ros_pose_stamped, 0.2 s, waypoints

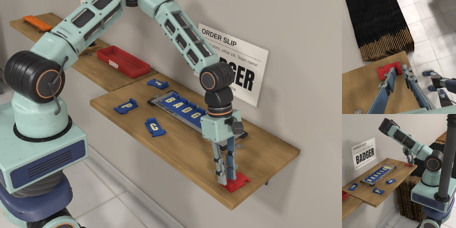R 371 -371 43, -3 -32 -95, -100 7 1, 24. Base. Camera -285 -796 752, 58 59 -56, 73 -68 6
pose: {position: {x: 0.3707, y: -0.3710, z: 0.0425}, orientation: {x: 0.672, y: -0.722, z: 0.107, w: 0.121}}
gripper: {position: 0.0238}
base: {forward: 0.0000, left: 0.0000, turn_left: 0.000}

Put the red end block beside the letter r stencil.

pose: {position: {x: 0.3707, y: -0.3741, z: 0.0342}, orientation: {x: 0.672, y: -0.722, z: 0.108, w: 0.121}}
